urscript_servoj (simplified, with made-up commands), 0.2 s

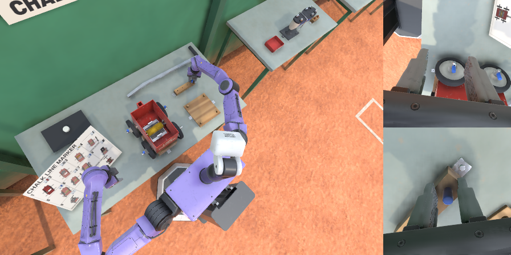R joints 98 45 35 49 112 71 15, 581 -511 47, 0 0 -100, -71 -70 0, 30. L joints 155 94 38 134 -34 -114 -13, 347 286 261, -2 -25 -97, 100 -8 0, 52. Torso joints 745. Base. Camera 128 198 1321, 13 -33 -93, -68 -71 15
right: servoj([1.7078, 0.7768, 0.6190, 0.8485, 1.9502, 1.2342, 0.2688])
right: rq_move(172)
left: servoj([2.7049, 1.6365, 0.6717, 2.3340, -0.5932, -1.9903, -0.2291])
left: rq_move(114)
set_torso([0.745])
set_base([0.000, 0.000, 0.0000])

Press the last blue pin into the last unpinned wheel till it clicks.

right: servoj([1.7057, 0.7762, 0.6199, 0.8471, 1.9511, 1.2320, 0.2695])
